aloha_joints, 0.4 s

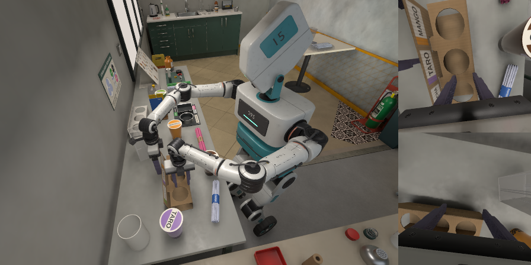R joints 96 20 -97 60 -83 89 -125, 590 -154 98, 0 0 -100, -27 -96 0, 111. L joints 93 7 -94 69 93 -86 -44, 526 3 74, 3 -1 -100, -96 27 -3, 50. Torso joints 327. Base. Camera 644 498 862, -31 -67 -68, -89 46 -5
[1.618, 0.121, -1.643, 1.199, 1.620, -1.507, -0.763, 0.39, 1.677, 0.354, -1.691, 1.052, -1.444, 1.545, -2.182, 0.87, 0.327, 0.000, 0.000, 0.000]

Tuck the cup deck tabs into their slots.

[1.606, 0.125, -1.653, 1.208, 1.603, -1.485, -0.750, 0.39, 1.668, 0.388, -1.696, 1.152, -1.450, 1.529, -2.120, 0.87, 0.326, 0.000, 0.000, 0.000]
